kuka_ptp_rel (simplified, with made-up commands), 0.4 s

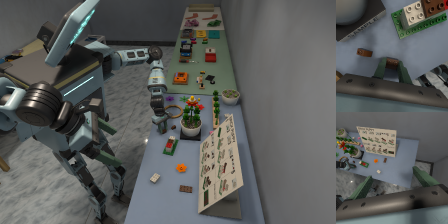R joints -15 142 35 88 -31 56 -24, 528 -245 1326, 40 41 -82, 71 -70 0, 110. L joints 87 68 -122 119 -131 46 45, 333 332 803, 19 -8 -98, -41 -91 0, 31. Torso joints 504. Base. Camera 855 -510 1753, -39 67 -63, 88 47 -3

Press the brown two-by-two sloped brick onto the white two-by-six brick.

L: PTP_REL {A1 1.13, A2 1.15, A3 1.65, A4 2.24, A5 1.17, A6 3.15, A7 3.18}
L: GRIP(0.2)
